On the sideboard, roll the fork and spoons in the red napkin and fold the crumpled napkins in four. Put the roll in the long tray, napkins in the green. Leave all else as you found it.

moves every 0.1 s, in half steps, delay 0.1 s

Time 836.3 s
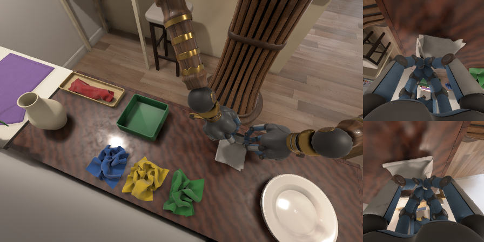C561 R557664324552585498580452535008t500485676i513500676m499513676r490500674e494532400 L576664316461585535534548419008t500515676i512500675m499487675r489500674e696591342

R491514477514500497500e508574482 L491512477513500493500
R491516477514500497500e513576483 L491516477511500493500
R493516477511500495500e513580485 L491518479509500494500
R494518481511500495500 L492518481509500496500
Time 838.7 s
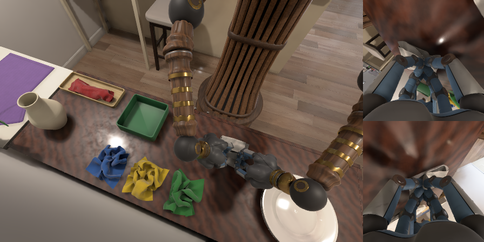C561 R552677310558579521576438521008t500485676i513500676m499513676r490500674e510574390 L571677302472579555540562432008t500515676i512500675m499487676r489501674e656592342

Lt500497499
R501498504498500500500t500500499i499500499m501499499r498500501 L502496502498500500500t500500499i499500499m501501499r498499500
R501496504495500503500t500494502i507500502m501507502r490500504 L502496502495500503500t500506502i507500502m501493502r491499503
R498496502493500504500t500490502i512500503m501512503r485500504 L502496502493500504500t500510502i512500503m501488503r486499504
R498496502494500501500t500491502i512500503m501512503r487501504 L503496503494500501500t500509503i512500503m501488503r487500504
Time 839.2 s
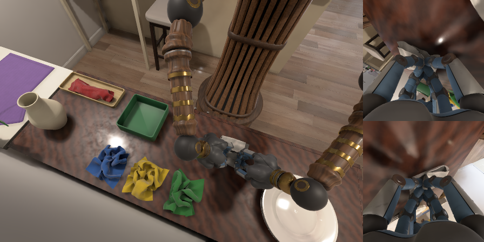C561 R552677310557580519577439522011t500484676i514500676m499515676r487499675e509573391 L571677302471579553540561431012t500516676i514500676m499485676r487500675e658592341

R499496504494500501500t500494501m501507502 L502496502494500501500m500493502r492500502
R498496502495500503500 L500496502495500503500
R496496501497500503500m500501500 L500496502497500503500t500501500
R498498500496500501500 L502498498
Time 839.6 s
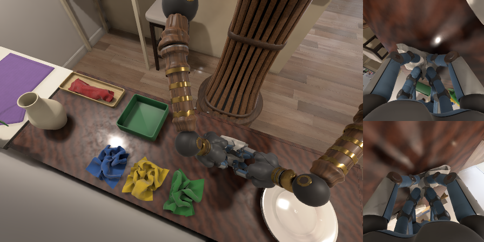C561 R551677310556581516577442524031t500475678i525500679m500525679r475500679e505570392 L571677302470581550539558429031t500525679i525500679m500475679r475500679e662592341

R497498497496500501500 L501498494496500501500
R496498493496500501500 L496498493494500501500
R494498491494500501500 L498496490494500501500
R492498490493500504500 L497496488495500503500
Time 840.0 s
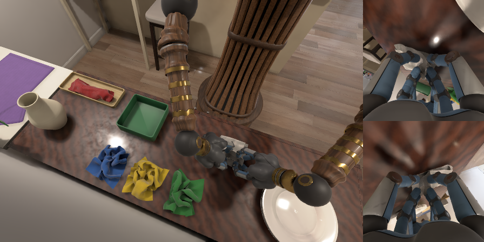C561 R550677308555582514578443526032t500474679i526500679m500526679r475500679e505570392 L571677300469582548538557427032t500526679i526500679m500475679r474500679e662592341

R492496490493500504500 L497496486493500504500
R493496489493500504500 L497498486492500502500
R491496488492500502500 L499498486492500502500
R491496488492500502500 L497496488493500504500
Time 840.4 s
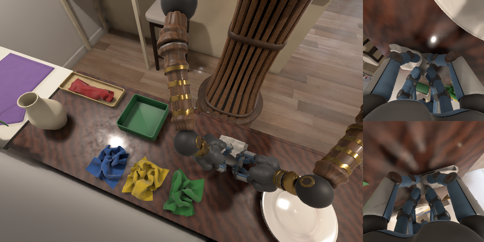C561 R548677305553584509579447529032t500474679i526500679m500526679r475500679e505569392 L570677296468584544537554424032t500526679i526500679m500475679r474500679e662591341

R492492492495502503500 L499492488493500504500e489490496
R495488495495500503500 L500488490495500503500
R493484497494500501500 L501484494496498501500
R494482499496500501500 L502482498496498501500
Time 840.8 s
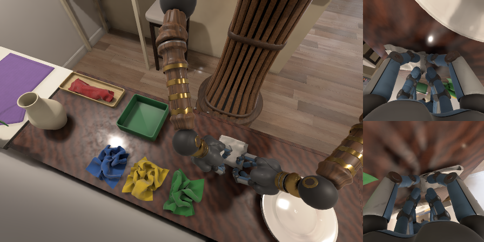C561 R546676302552585506580449531032t500474679i526500679m500526679r475500679e504567392 L570676293466585540536551422032t500526679i526500679m500475679r474500679e663589340

R494480499496500501500 L503480497494500501500
R496482501496500501500 L503480497
R496484501 L504482499498500502500
R496484501498500502500 L502486500498500502500
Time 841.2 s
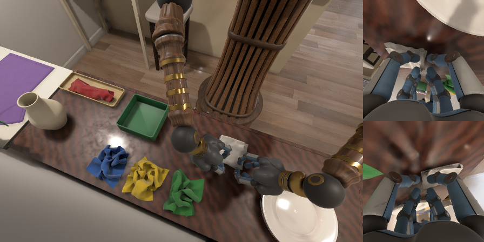C561 R545672301551586503581451533032t500474679i526500679m500526679r475500679e501564394 L570672291465586537536549420032t500526679i526500679m500475679r474500679e666588339

R498488500 L502490500498500500500
R498492502498500500500
L501496504
hold
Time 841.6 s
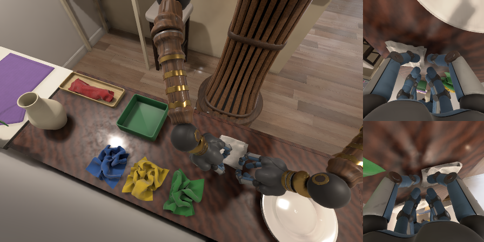C561 R544670301550586502581452534032t500474679i526500679m500526679r475500679e500562394 L570670290464586536535548420032t500526679i526500679m500475679r474500679e667587339

hold
hold
R503498503500500502500 L507496505498500500500
R505498505499500504500t500499500i501500500m500501500r498500500 L513492505494500499500
